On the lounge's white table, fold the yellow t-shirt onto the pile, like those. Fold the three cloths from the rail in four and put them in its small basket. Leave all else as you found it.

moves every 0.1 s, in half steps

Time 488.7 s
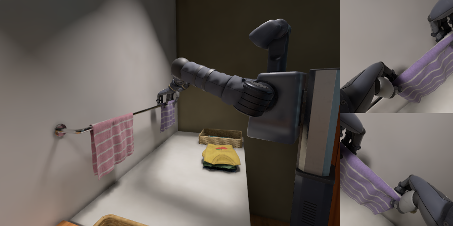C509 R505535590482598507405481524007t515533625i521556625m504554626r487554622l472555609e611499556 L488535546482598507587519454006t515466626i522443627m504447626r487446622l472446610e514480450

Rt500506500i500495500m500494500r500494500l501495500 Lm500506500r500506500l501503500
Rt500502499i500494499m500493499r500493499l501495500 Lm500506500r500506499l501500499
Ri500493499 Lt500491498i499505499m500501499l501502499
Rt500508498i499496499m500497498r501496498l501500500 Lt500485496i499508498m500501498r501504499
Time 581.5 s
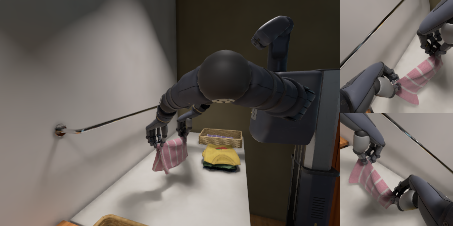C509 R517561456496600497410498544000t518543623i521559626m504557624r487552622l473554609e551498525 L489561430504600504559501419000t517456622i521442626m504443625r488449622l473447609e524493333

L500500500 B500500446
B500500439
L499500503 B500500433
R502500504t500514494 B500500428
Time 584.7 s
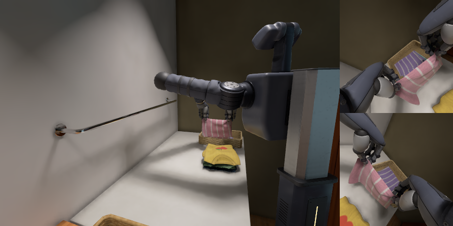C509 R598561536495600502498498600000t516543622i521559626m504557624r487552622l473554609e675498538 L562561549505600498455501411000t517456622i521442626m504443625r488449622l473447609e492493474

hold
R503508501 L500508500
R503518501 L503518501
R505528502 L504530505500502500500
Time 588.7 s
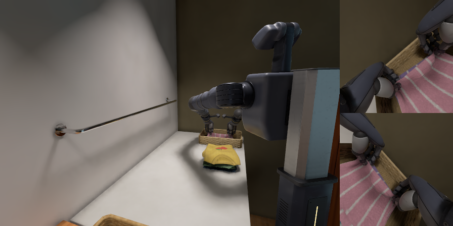C509 R620604590495600502501498600000t516543622i521559626m504557624r487552622l473554609e690521537 L585604603505600498452501412000t517456622i520443626m504443625r488449622l473447609e541529515

R505512511 L503510512
R503506507
L501500502
hold
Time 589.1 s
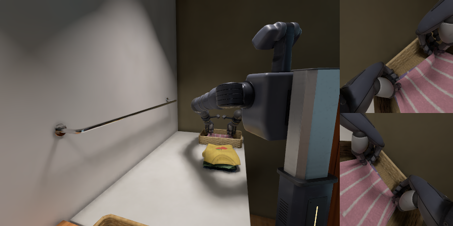C509 R621606592495600502502498600000t516543622i521559626m504557624r487552622l473554609e690522537 L585606605505600498452501412000t517456622i520443626m504443625r488449622l473447609e544531515

R501500497
hold
R502498499t500509497i500490497m500496499r500501500l500501500 L500498500t500491497i500509497m500505498r500499500l500498500
Rt500498500i500497498m500501500r500506500l500505500 Lt499502500i500502498m500500499r500494500l500494500
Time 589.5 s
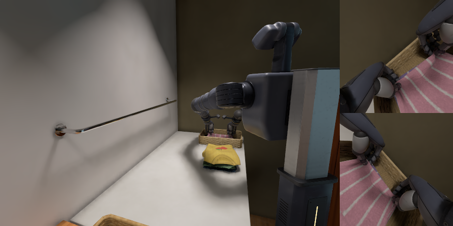C509 R621605592495600502502498600000t516543623i521558626m504557625r487553622l473555609e690522537 L585606605505600498452501412000t517456622i521442626m504443625r488449622l473446609e544531515

R501496502t499491502i500501500m500503501r500507500 L499496503t498509502i500498500m500497500r500490500l500491500
Rt499490502i500503500m500504501r500508500l500508500 Lt498511502i500497500m500497500r500493499l499492500
R501498502t499488501i500506500m500506500r500507500l500506500 L501496502t498513502i500493500m500494500r500492500l500493500
R501498502t500494500i500504500m500503500r500504500l500505500 Lt500506501i500496500m500496500r500496500
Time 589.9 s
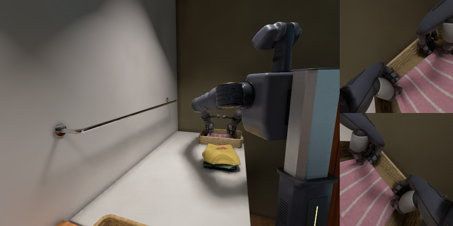C509 R621605592495600502502498600015t515531624i521562625m504562625r487562622l473563609e690522537 L585605605505600498452501412015t515468624i521438625m504439625r488439622l472436609e544531516

R501496502t500494500i500505500m500505500r500505500l500506500 L503496501t500506500i500495500m500494500r500494500l500494500
Rt500497500 Lt500502500m500497500l500496500
R500496500t500495500i500505500m500506500r500506500l500506500 Lt500505500i500494500m500494500r500494500l500494500
R500494500t500497500m500503500r500504500 L500496500t500503500i500497500m500497500r500497500l500497500
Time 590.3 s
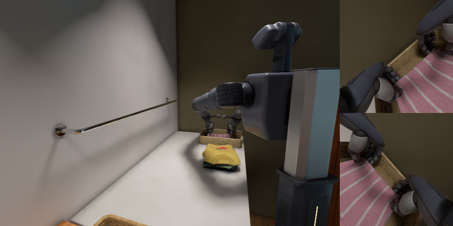C509 R621604592495600502502498600025t515527624i521567625m504567625r487568622l473570609e690522537 L586605606505600498452501412025t515473625i521433625m504433625r488433621l473430609e544531516

R500484500t500496500i500504500m500504500r500504500l500504500e499484503 L500484500t500504500i500496500m500496500r500496500l500496500
R500472500t500497500i500503500m500503500r500503500l500503500 L498472501t500503500
R500456500t500496500i500503500m500504500r500503500l500503500 L500456500t500504500i500496500m500496500r500496500l500496500e486464504
R499444498501502497500t500496500i500503500m500503500r500503500l499503500 L499444498500498500500
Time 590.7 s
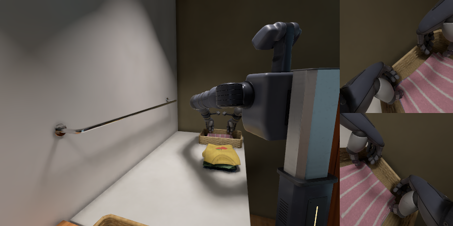C509 R621597592495600502502498600033t515523624i521571625m504571625r487572622l473573609e691518537 L586597606505600498452501412032t515477625i521429625m504429625r488429621l473427609e542527516

R499438492503504497500t500494500i500506500m500506500r500506500l499506500 L495436494504496500500t500507500i500494500m500494500r500494500l500494500
R498440486503506497500t500496500i500504500m500503500r500504500l500504500 L492440486506494499500t500503500i500497500m500497500r500497500l500497500
R498444481503508497500t500494500i500506500m500506500r500506500l500506500 L489444485t500507500i500494500m500493500r500493500l500494500
R498452481503506497500t500497500i500503500m500503500r500503500l500503500 L489452485504496498500t500503500i500498500m500498500r500497500l500498500
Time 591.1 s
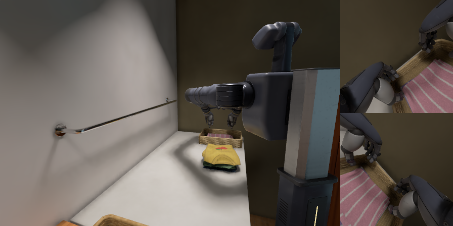C509 R621585589498600505506495600045t515517624i521577625m504577625r487578622l473580610e693511537 L584585603505600502455504411044t514482625i521424626m504423625r488423622l473421609e534516515

R501464487504504498500t500495500i500504500m500505500r500504500l500504500e502476499 L491464489t501506500i500495500m500495500r500495500l500495500
R500476491502504499500e497476499 L495476494502498499500
R500488496e496486500 L498488496e496482500
Re500498500 Lt500501500e500488500
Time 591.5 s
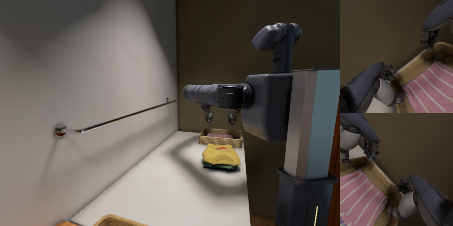C509 R621580588498600506508494599052t515513624i521580625m503581625r487580622l473582610e693507537 L583581602506600504456506410052t515487625i521420626m504420625r488419621l473417609e530511513

hold
hold
hold
L500500500
R500496496t501499500i500502500m501501500r500502500l500502500 L498496495501498502500t500501500i500498500m500499500r500498500l500498500
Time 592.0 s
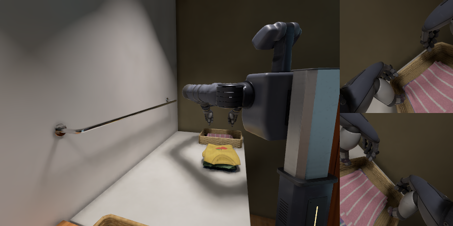C509 R621581588498600506508494599052t514513624i521580625m503581625r487580622l473583610e693507537 L583581602506600504456506410052t515487625i521420626m504420625r488419621l473417609e530511513

R503488488500498500500 L493488484501496502500
R508476474502494499500t500496500i500505500m500504500r500505500l500504500 L487476471500492500500t500504500i500496500m500496500r500496500l500497500
R509466463502492499500t500496500 L481466458500488500500l500497500
R511462457500492500500t500494500i500506500m500506500r500506500l500504500 L478460451501486502500t500506500i500494500m500494500r500494500l500495500
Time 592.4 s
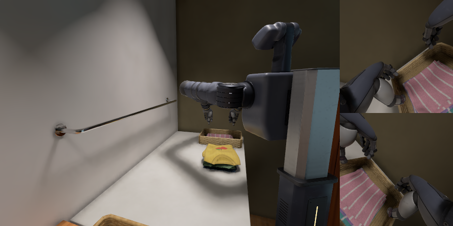C509 R622576583498600507505493600059t515510624i521584625m504584625r487585622l473587610e697504536 L580577597505600504462506408058t515490625i521416626m504416625r488416622l473413609e525503510

R513460457500492500500l500503499 L477460449501486502500i500496500r500496500
R513462457500492500500t500494500i500506500m500506500r500505500l500505498 L480460450500486500500t500506500i500494500m500494500r500494500l500495499
R511460457499492498500i500504500l500504499e525470487 L480462450500486500500
R511462457499492498500t500494500i500505500m500506500r500506500l500506498e522466486 L477462449500486500500t500506500i500494500m501494500r500494500l499494498
